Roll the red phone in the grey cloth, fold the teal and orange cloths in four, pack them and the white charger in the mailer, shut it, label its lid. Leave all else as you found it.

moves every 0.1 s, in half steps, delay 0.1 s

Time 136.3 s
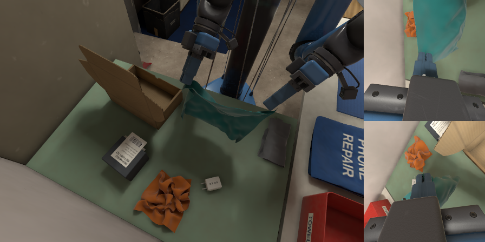C562 R499600333463570439458546578003e523616425 L553600313437571470545566560001e608617382

hold
hold
hold
hold
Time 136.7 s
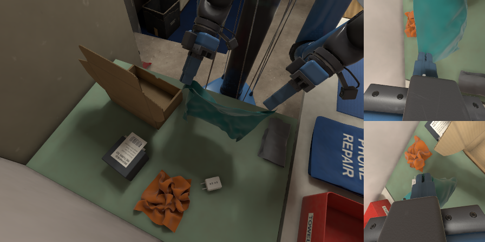C562 R499600333463570439458546578003e523616425 L553600313437571470545566560001e608617382

hold
hold
hold
hold
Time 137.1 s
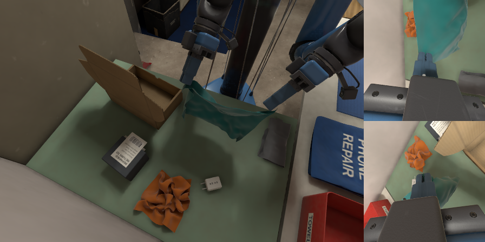C562 R499600333463570439458546578003e523616425 L553600313437571470545566560001e608617382

hold
hold
hold
hold
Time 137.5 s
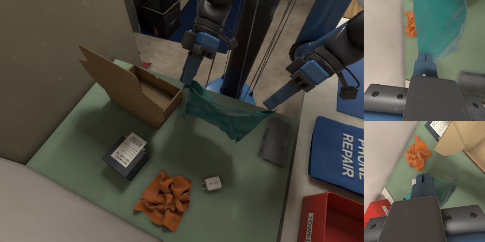C562 R499600333463570439458546578003e523616425 L553600313437571470545566560001e608617382

hold
hold
hold
R499508490 L497506490
R497516480 L497512478
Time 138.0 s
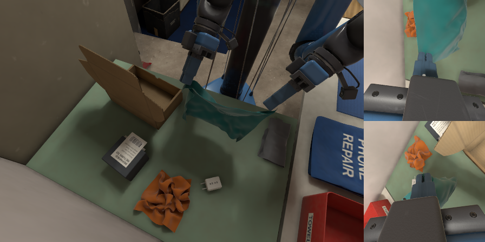C562 R499600333463570439458546578003e523616425 L552601312437571470545566560001e608617381

R496524472498502500500 L496518470
R498532468 L498522468
R500536472 L500526472
R501536478 L501528478
